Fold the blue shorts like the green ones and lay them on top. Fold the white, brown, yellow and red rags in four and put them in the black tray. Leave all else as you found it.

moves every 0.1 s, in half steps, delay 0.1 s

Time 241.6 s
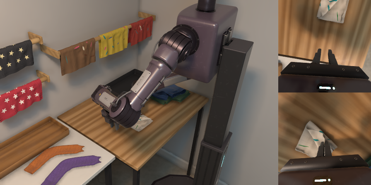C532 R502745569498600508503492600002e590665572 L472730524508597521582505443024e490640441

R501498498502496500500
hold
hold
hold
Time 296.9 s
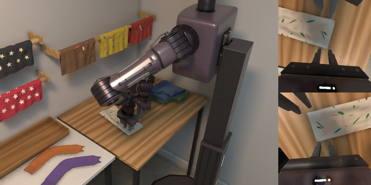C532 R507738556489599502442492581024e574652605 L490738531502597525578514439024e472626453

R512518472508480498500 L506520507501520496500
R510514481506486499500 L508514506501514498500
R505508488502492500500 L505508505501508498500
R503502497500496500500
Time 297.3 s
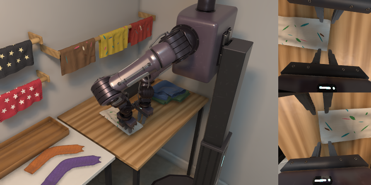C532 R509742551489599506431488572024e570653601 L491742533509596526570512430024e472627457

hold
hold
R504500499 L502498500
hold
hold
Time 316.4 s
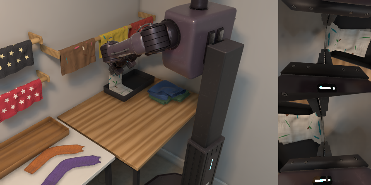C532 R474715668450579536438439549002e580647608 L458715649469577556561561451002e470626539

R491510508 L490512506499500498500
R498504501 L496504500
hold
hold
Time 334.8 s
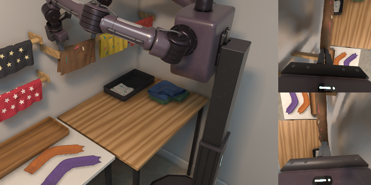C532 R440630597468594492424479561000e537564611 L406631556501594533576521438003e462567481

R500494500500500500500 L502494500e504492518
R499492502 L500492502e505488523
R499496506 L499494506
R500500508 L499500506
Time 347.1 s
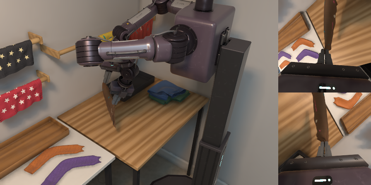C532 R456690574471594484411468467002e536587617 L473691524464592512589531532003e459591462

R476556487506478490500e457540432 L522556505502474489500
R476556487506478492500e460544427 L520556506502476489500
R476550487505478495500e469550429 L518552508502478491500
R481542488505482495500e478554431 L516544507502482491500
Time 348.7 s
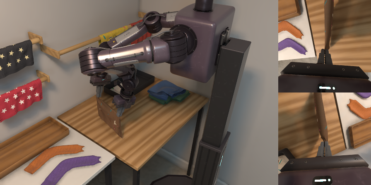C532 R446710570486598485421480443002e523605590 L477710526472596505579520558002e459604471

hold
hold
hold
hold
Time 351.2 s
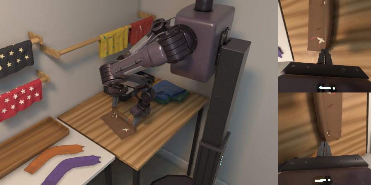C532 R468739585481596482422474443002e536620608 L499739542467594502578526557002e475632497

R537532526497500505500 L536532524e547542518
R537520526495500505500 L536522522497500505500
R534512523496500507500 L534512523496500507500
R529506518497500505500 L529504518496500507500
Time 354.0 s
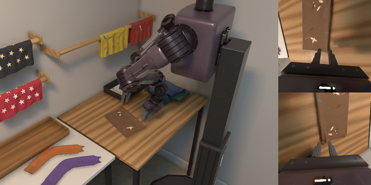C532 R483737595474594477423465446024e552617625 L513737552461592498577534554024e490642507

R526480471497530497500 L480482478495528495500
R530480468497532495500 L480482476497532495500
R527484467497532495500 L480484476497532495500
R527490465497530495500 L480488476495530495500
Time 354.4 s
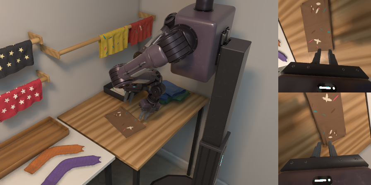C532 R488733590473594481413467464024e556617629 L509733548464593503587533536024e482637502

R527494467497530495500 L480492476495530495500
R529496467497532495500e504510499 L478496476495532495500e463458482
R529498467497532495500 L478500476495532495500
R529500467497532495500 L478500476497532495500
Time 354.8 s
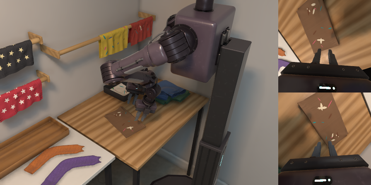C532 R494732582472595485405471487024e559619630 L505732543469595507594530512024e473629497

R529500467497532495500 L478500474497530495500
R531500464499532494500 L478500474495530495500
R529500465499532494500 L480502474495532495500
R529502465497530495500 L480502476497532495500e481476461
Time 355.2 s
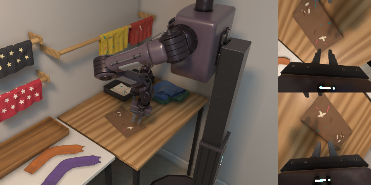C532 R500732575473596490404475512024e562623629 L499732538475596511596527488024e467621492

R526502463497532495500 L481502480497532495500e485486452
R526502463497532495500 L483502481495532495500e490490457
R524504462497530495500 L486502485495532495500e494492464
R524506462497530495500 L489506488495530497500e495498470
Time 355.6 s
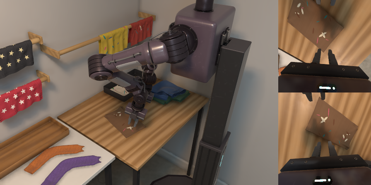C532 R506732567476597494409479536024e563628626 L495733534482597513591522464024e463617483

R522510462497532495500 L490510492497532497500e498502474
R518518461497532495500 L492518494497532495500e501506479
R515526459497532495500 L493524496495530495500e505512485
R511528458497528495500 L495528497495528495500e507520488
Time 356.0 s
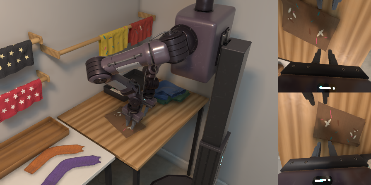C532 R510735559479598497420484557024e562635621 L492735532488598513580517443024e463617477

R510526463499524496500 L497528497497524497500e508520490
R506520474500518498500 L500522498498518499500e509518494
R506514482498512499500 L501514498498512499500e507514496
R504508491498506499500
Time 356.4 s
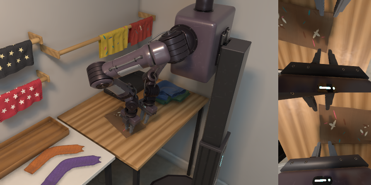C532 R512741551481598499431487572024e562642613 L491741531493599512569513429024e465621475

R504502499500502500500 L502500500500502500500
hold
R502498500
R502500500 L502500500
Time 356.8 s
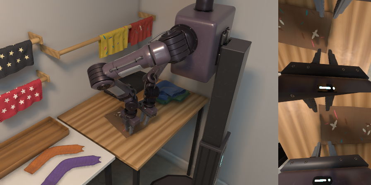C532 R512742550482598499434488574024e562643612 L491742531494599512567513426024e465622474

R502510501 L502512501
R505522503 L503524503
R505524503 L501528504
R505516503 L501520504
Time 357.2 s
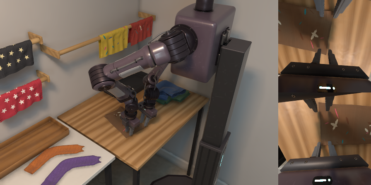C532 R512746550482598499433488574024e562644611 L491746531494599512567513427024e466624476

R504508501 L502512501
R504506501 L500510500
R502502500
hold
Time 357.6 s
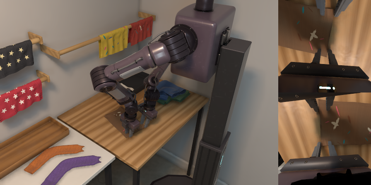C532 R513748551482598499433488574024e562644611 L491749532494599512567513427024e467626477

R502500500
R502502500 L502500500
R502502500 L502502500
L504504499
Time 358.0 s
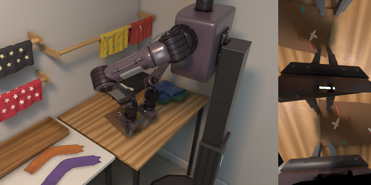C532 R513748550482598499433488574024e562644610 L491750532494599512567513427024e467626477

R502502501 L504504499
R502502501500500500494 L502504500500500500495
L500504502
R499500502500500500490 L499504502500500500489
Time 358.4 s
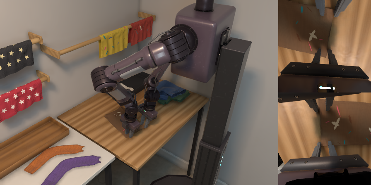C532 R513749550482598499433488574024e562644610 L491750532494599512567512426024e468627477

R497502503 L499502504
R497502503500500500493 L497502505500500502476
R499500502500500500493 L497502505
R501500504
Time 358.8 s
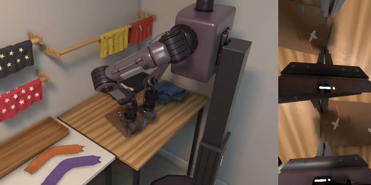C532 R512749551482598499433488574005e562644610 L490750533494599512567513427002e468627478

R501502504500500500495 L502506500
hold
R502502500 L504504499
L504502499
hold
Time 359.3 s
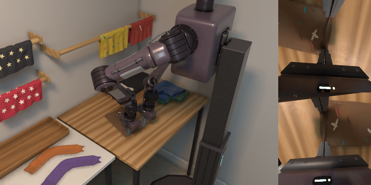C532 R512749551482598499433488574002e562644610 L490750533494599512567513426002e467626478

hold
L503498497
L505494495500500500518
L505494495
L503492497500500498500
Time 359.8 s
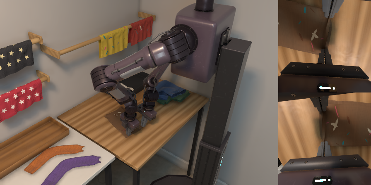C532 R512749551482598499433488574002e562644610 L490749532494599512567513426002e467626477

L502490500498500492500
L500488500499500486500
L488490494498500482500
L480496492498502482500
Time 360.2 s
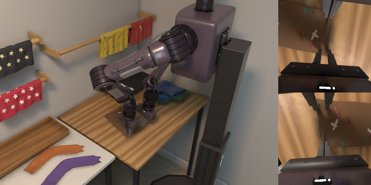C532 R512749551482598499433488574002e562644610 L491747532500599511567508426020e466625476

L486502493497502486500
L497506497498500492500
hold
L504500501
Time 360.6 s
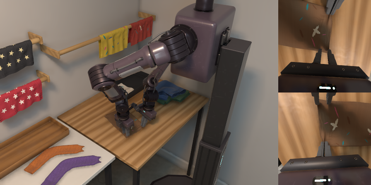C532 R512749551482598499433488574002e562644610 L487748531510599509567500426020e466624475

L502498501500500500500
hold
L502500500
L504508501
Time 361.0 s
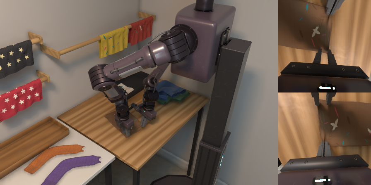C532 R512749551482598499433488574002e562644610 L488748531511599509567500426020e466624475

L505514503
L505514503
L502512501
hold
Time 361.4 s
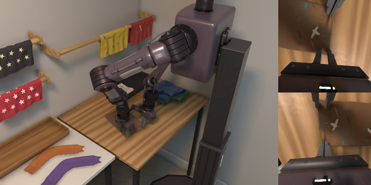C532 R512749551482598499433488574002e562644610 L488750531511599509567500426020e467625476

L502506500
L502504500
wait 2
L502504500500500500490
L502502500500500500490
L502502500500500500490
hold
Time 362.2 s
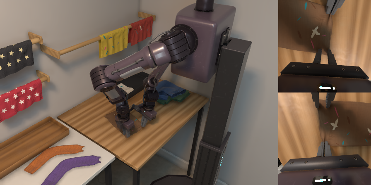C532 R512749551482598499433488574002e562644610 L488750531510599509567500426019e467626476

L502504500500500500494
L501504498500500500503
L503502497500500500495
L503502497500500500495
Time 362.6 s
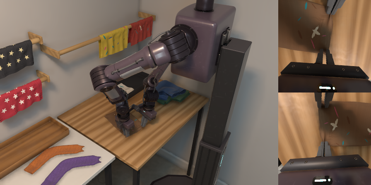C532 R512749551482598499433488574002e562644610 L488750532510599509567500426005e467626476

L502504500
hold
hold
hold
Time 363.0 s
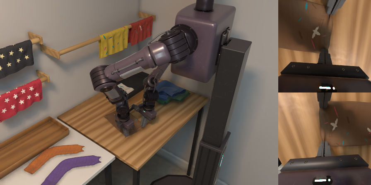C532 R512749551482598499433488574002e562644610 L488750532510599509567500426000e467626476

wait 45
L503506497
hold
L503504497
hold
hold
L503498497
L503490497500500500524
L502488500
L500490500
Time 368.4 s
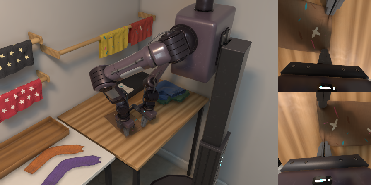C532 R512749551482598499433488574002e562644610 L488749531510599509567500426000e467625476

L503494495499504504500
L504496489500508508500
L503500487500510510500
L504502489498508511500
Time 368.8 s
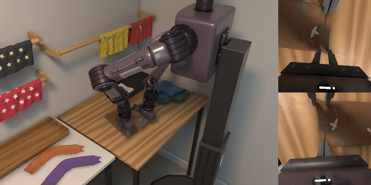C532 R512749551482598499433488574002e562644610 L488748530507599509564503423024e466624475

L503500493499504506500
hold
hold
hold
L505502503498498500506
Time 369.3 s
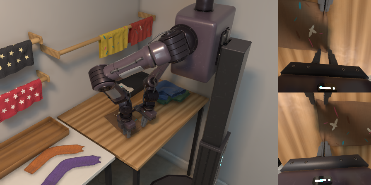C532 R512749551482598499433488574002e562644610 L488748529503600509562505422024e466624475

L510506506496498501500
L507508504
L502508501
L502508500
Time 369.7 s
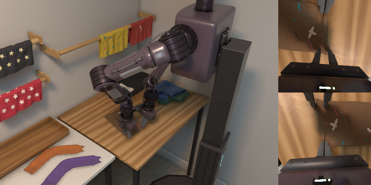C532 R512749551482598499433488574002e562644610 L489750530503600507562504422024e467625477

L502506500
L502504500
hold
hold
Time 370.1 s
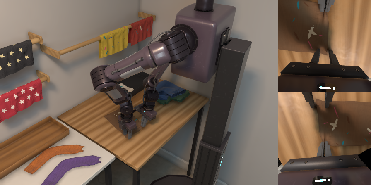C532 R512749551482598499433488574002e562644610 L489751530503600507562504422030e467626477

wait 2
L500504500500498500494
L500504502500498500489
L499504504
L497504505500500500483
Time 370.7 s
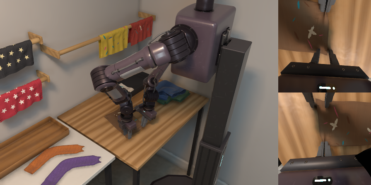C532 R512749551482598499433488574002e562644610 L489751530503600507563503422030e467626477

L495504505
L500504500
hold
L502504500
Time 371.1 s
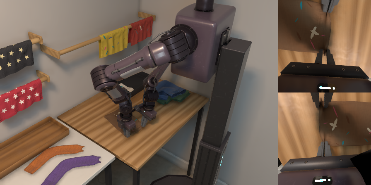C532 R512749551482598499433488574002e562644610 L488751531503600507563504422013e467626478

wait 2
L500504500500500500494
L500504500500500500494
L500504502500500500494
hold
L500504500
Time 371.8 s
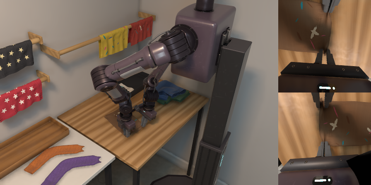C532 R512749551482598499433488574002e562644610 L488751531503600507563504422012e467626478

hold
hold
R500496502502500501500 L500498500502500501500
R497490505505502503500 L499490502507500504500
R494482508506504507500 L495480505511498510500
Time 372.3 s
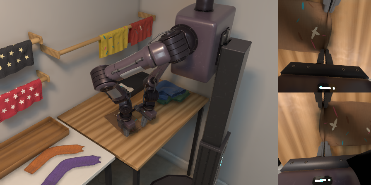C532 R512749552481598500433487574002e562644610 L488750532502600509563506422005e467626478

R492476510506504509500 L493472506513498511500
R494476510508502506500 L494472508513498511500
R496478507507502504500 L496476507511498510500
R495484505505502505500 L497482507510500506500e494488491
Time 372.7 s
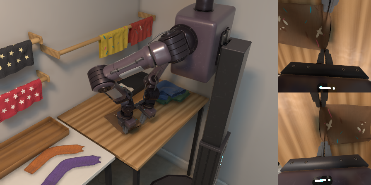C532 R510744554477597506436480574002e562643612 L486745533494598518563518425005e466623472

R497490505503502503500 L499488504507500504500
L500494502
R500498502
L502498500
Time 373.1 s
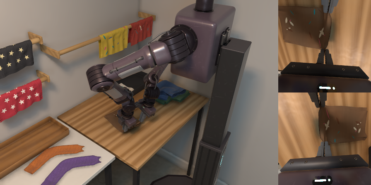C532 R509742554475597508437478574002e562643612 L485743534491597521563522425005e465622470

L502498500
hold
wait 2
R501498498e514510497
Re541528492
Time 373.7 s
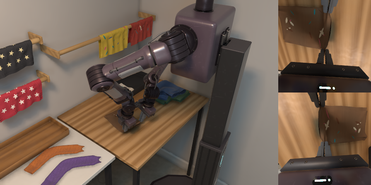C532 R509742554475597508437478574002e562643612 L485743534491597521563522425005e465621470

R504500499e561538488
R504500501500500502500e564538483
Re561534480
Re558530474
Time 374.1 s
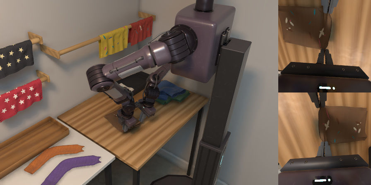C532 R509742554475597508437478574002e574650610 L485743534491597521563522425005e465621470

Re555528471
Re550526468
Re547522464
Re542520461
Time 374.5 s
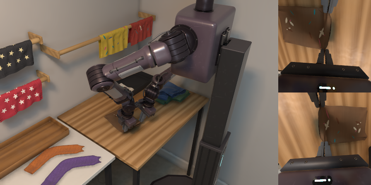C532 R509742554475597508437478575002e586657603 L485743534491597521563522425005e465622470

Re540518460
Re536518459
Re531514458
Re524510462
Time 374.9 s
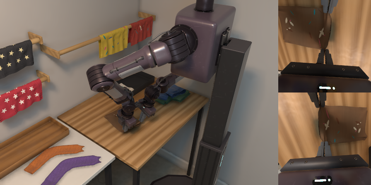C532 R509742554475597508437478575002e596661595 L485743534491597521563522425005e465622470

R502500501
hold
hold
hold
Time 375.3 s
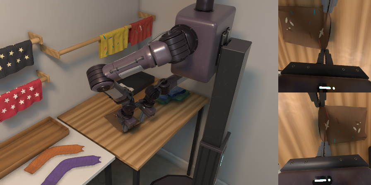C532 R509742554475596508437478574002e599662590 L485743534491597521563522425005e465621470

R493488506502498501500 L495488505502498501500
R485476514505496505500 L488474511505494505500
R475462524508492506500 L482462519508492506500
R470454532510490508500 L477454524508490508500
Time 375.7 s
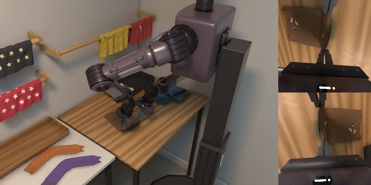C532 R506739557473596510436474572002e599661591 L483739536488596524564525428005e464620469

R467450536510490508500 L474450529511488510500
R467450536510490508500 L474448531511490510500
R467450536510490508500 L476448528510490508500e493480497
R467450536511488510500 L476450528510488508500
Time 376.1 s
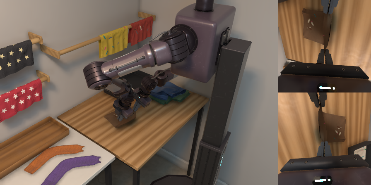C532 R498728565466593515432465565002e596660597 L477728542480593530568535436005e463616466

R468450538511490510500 L478452530509488510495
R470450540511490510500 L479450532509490510500
R472450537509490510500 L481450533509490510500
R473450541507490511500 L481450535507490511500
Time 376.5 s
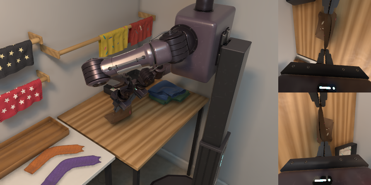C532 R491717573458589518430455556002e595657603 L472717549471589534570544444005e462613466

R475452543507490511500 L482450537507490513500
R477452542507490513500 L484450539509490512500e495492524
R476450545509490512500 L486450538509490510500
R476450547509490510500 L487452540507490511500
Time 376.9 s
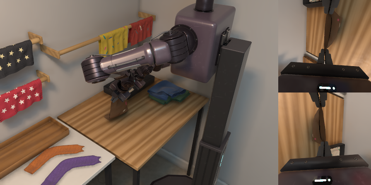C532 R485706583449584519430447548002e596655607 L468706557461584537570553453003e461612469

R476452545507490511500 L487454540507490511500
R478456546507490511500 L487454540507490511500
R478456548506490509500 L487454540507490511500
R480454548506490507500 L489456542506490509500
